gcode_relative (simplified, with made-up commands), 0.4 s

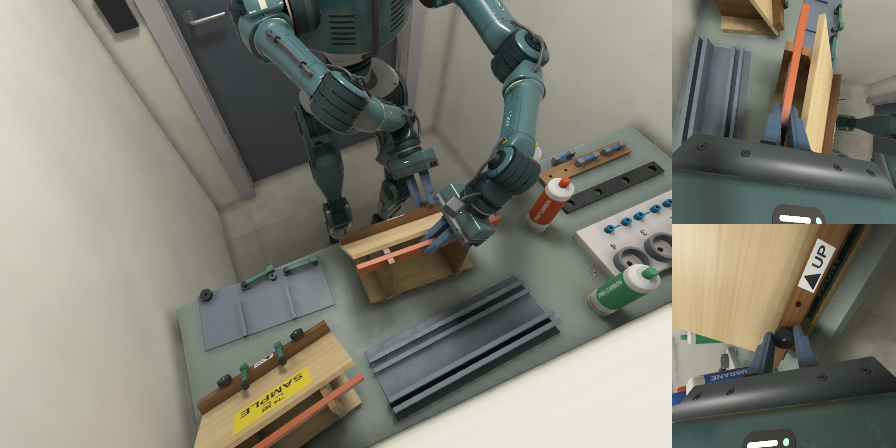R 418 11 71, 82 -5 -57, -50 -54 -67, 27. L 578 -84 194, -4 -58 -81, -100 6 1, 9. Base. Camera 839 -321 842, -51 12 -86, 38 92 -10

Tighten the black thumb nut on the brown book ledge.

T1 G91 G1 X0.2 Y0.3 Z0.0 A21.5 B1.7 C-15.1 S0.0
T2 G91 G1 X0.0 Y0.0 Z0.0 A0.0 B0.0 C0.0 S0.0
